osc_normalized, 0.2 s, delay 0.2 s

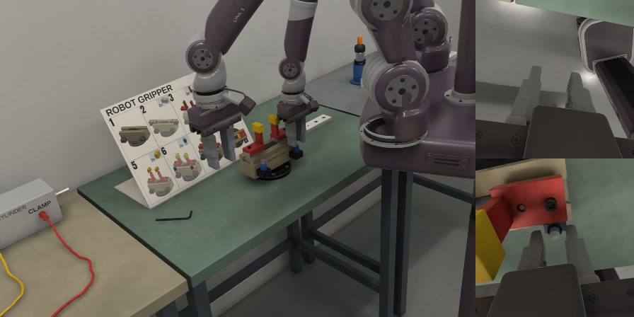R 384 -111 89, 0 1 -100, -41 -91 -1, 26. L 378 333 270, -1 -1 -100, -41 -91 1, 32. Base. Camera -99 1131 764, 42 -77 -47, -90 -42 -12

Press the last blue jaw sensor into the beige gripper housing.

[-0.010, -0.060, 0.192, 0.000, 0.000, 0.000, 0.44, 0.000, 0.000, 0.000, 0.000, 0.000, 0.000, 0.32, 0.000, 0.000, 0.000]
